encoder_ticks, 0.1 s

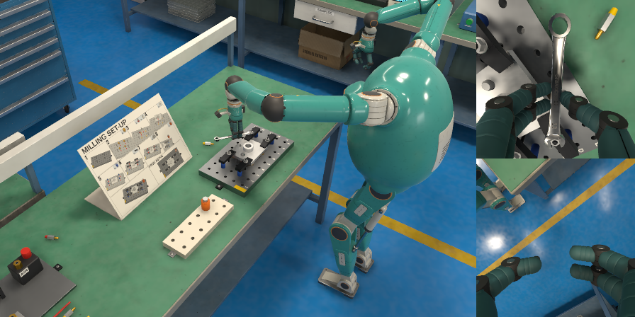R joints 44 111 -45 132 101 -71 72, 284 -392 152, 1 1 -100, 82 -57 1, 30, tips 0 -24 130, 12 23 131, -12 23 130. L joints 86 62 -87 79 -83 78 -3, 523 317 87, -4 3 -100, 81 -58 -5, 8, tips 0 13 145, 12 -12 147, -12 -12 146. Torso joints 488. Base. Camera -357 1583 1311, 42 -62 -66, -82 -57 1
2549,3317,1533,3548,3198,1243,2872,30,0,-24,130,12,23,131,-12,23,130,3022,2757,1061,2943,1109,2931,2016,8,0,13,145,12,-12,147,-12,-12,146,488,0,0,2048

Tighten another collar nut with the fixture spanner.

2548,3316,1533,3547,3198,1244,2872,30,0,-24,130,12,23,131,-12,23,131,3022,2748,1064,2929,1113,2937,1982,0,0,2,140,12,-2,143,-12,-2,143,488,0,0,2048
